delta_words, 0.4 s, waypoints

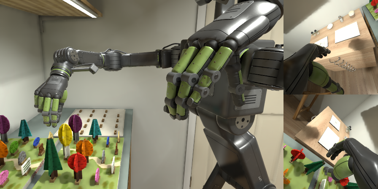R -260 231 586, -10 98 -14, 3 -14 -99, 26, tips 15 26 124, 24 68 126, 7 68 125, -10 40 66, -21 39 59. L 97 78 282, 0 100 0, 93 0 37, 96, tips 15 12 123, 21 -106 124, 4 -106 125, -13 -107 122, -28 -104 102. Base. Camera 1282, 1 24 97, 100 -2 0

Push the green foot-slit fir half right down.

R right 90 up 30 away 10 tipright 1 close 1t500500500i501500500m500501500r500500500l500500500 L up 1 away 1 tipaway 0 B500500500
